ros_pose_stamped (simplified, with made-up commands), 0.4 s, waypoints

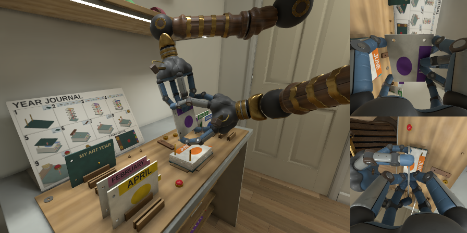R 580 34 1024, -29 -4 -96, 77 -60 -21, 4, tips 0 -13 178, 13 0 178, 1 11 179, -12 -1 178. L 559 32 982, 94 12 -31, 13 72 68, 147, tips 0 86 179, 81 -2 179, 2 -80 179, -86 2 180. Base. Camera 249 504 1168, 59 -75 -30, -79 -61 -1
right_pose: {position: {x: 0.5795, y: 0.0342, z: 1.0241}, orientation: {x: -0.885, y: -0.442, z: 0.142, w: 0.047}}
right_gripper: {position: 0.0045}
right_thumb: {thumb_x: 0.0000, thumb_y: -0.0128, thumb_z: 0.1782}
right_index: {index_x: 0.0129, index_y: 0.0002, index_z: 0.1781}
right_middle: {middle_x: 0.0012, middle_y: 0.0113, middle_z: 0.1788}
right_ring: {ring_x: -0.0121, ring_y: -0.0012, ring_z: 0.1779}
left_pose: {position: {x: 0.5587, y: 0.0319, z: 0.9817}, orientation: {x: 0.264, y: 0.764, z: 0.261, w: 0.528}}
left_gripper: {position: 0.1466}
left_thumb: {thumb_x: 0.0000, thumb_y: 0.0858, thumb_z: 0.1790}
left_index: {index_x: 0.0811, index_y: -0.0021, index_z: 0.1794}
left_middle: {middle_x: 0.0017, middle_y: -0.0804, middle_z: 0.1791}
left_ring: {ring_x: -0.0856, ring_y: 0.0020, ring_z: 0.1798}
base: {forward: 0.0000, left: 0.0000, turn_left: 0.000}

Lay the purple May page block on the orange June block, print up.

right_pose: {position: {x: 0.5898, y: 0.0350, z: 1.0563}, orientation: {x: -0.889, y: -0.444, z: 0.109, w: 0.037}}
right_gripper: {position: 0.0104}
right_thumb: {thumb_x: 0.0000, thumb_y: -0.0163, thumb_z: 0.1782}
right_index: {index_x: 0.0156, index_y: 0.0005, index_z: 0.1781}
right_middle: {middle_x: 0.0008, middle_y: 0.0148, middle_z: 0.1787}
right_ring: {ring_x: -0.0153, ring_y: -0.0008, ring_z: 0.1777}
left_pose: {position: {x: 0.5587, y: 0.0321, z: 0.9817}, orientation: {x: 0.264, y: 0.764, z: 0.261, w: 0.528}}
left_gripper: {position: 0.1318}
left_thumb: {thumb_x: 0.0000, thumb_y: 0.0788, thumb_z: 0.1793}
left_index: {index_x: 0.0712, index_y: 0.0055, index_z: 0.1794}
left_middle: {middle_x: -0.0033, middle_y: -0.0703, middle_z: 0.1791}
left_ring: {ring_x: -0.0767, ring_y: -0.0041, ring_z: 0.1805}
base: {forward: 0.0001, left: 0.0001, turn_left: 0.000}
